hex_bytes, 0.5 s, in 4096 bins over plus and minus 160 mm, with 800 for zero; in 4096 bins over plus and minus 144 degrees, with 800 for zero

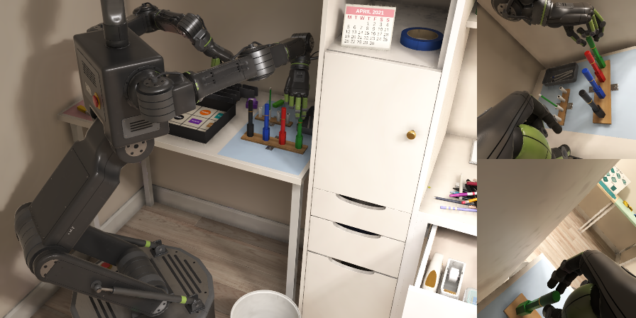R 199 865 1594, -1 100 -1, -15 -1 -99, 21, tips 15 29 124, 24 65 125, 6 65 125, -10 40 66, -21 39 60. L -51 813 1720, 0 100 0, -98 0 -17, 8, tips 15 -30 125, 16 -63 126, 6 -43 74, -10 -40 66, -22 -39 59. Base. Camera 1006, 0 55 84, 100 0 0

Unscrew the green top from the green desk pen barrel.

80A80A8067FF8027FBDEB7FE8337FF8007C18078007BF7FF8008008008008008008018027FF800800800EAA800800800800800800800800800800800800800800800800800800
